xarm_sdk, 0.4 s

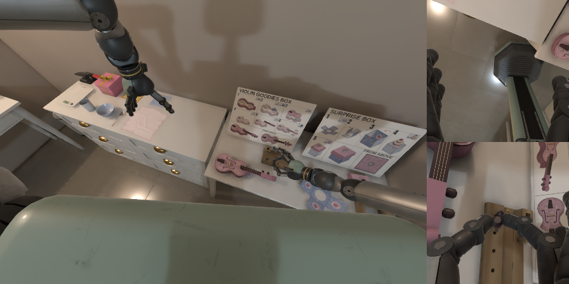R 426 -306 94, 54 54 -65, 81 -13 58, 8, tips 0 -14 144, 23 79 145, 0 11 146, -23 78 145. L 494 262 394, 0 0 -100, 0 -100 0, 126, tips 0 76 145, 23 -74 147, 0 -74 147, -23 -74 147. Base. Camera 121 3 798, 51 3 -86, 6 -100 0
right.set_servo_cartesian([426.1, -306.1, 94.2, 138.3, -30.1, 105.2])
right.set_gripper_position(54)
right.move_thumb(0.0, -14.3, 144.1)
right.move_index(23.0, 79.2, 144.8)
right.move_middle(0.0, 11.4, 145.9)
right.move_ring(-23.0, 78.2, 144.6)
left.set_servo_cartesian([493.9, 262.4, 393.9, -180.0, 0.1, 0.0])
left.set_gripper_position(850)
left.move_thumb(0.0, 75.7, 144.9)
left.move_index(23.0, -74.0, 146.6)
left.move_middle(0.0, -74.0, 146.6)
left.move_ring(-23.0, -74.0, 146.6)
base.move(0.0, 0.0, 0.0)

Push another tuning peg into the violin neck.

right.set_servo_cartesian([381.4, -279.6, 99.4, 142.7, 4.3, 125.6])
right.set_gripper_position(0)
right.move_thumb(0.0, -2.6, 139.0)
right.move_index(23.0, 78.7, 145.0)
right.move_middle(0.0, -5.5, 138.6)
right.move_ring(-23.0, 78.9, 144.8)
left.set_servo_cartesian([494.1, 262.4, 393.8, -180.0, 0.1, 0.0])
